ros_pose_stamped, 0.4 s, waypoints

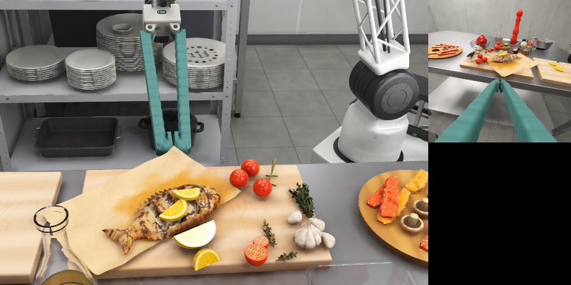R 784 -124 11, 54 62 -57, 76 -65 0, 0. Camera 1387 453 573, -65 -52 -55, -64 77 4
pose: {position: {x: 0.7837, y: -0.1235, z: 0.0106}, orientation: {x: -0.804, y: -0.370, z: -0.424, w: 0.192}}
gripper: {position: 0.0000}

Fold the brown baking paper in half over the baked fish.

pose: {position: {x: 0.7993, y: -0.1057, z: 0.0147}, orientation: {x: -0.805, y: -0.370, z: -0.423, w: 0.192}}
gripper: {position: 0.0001}
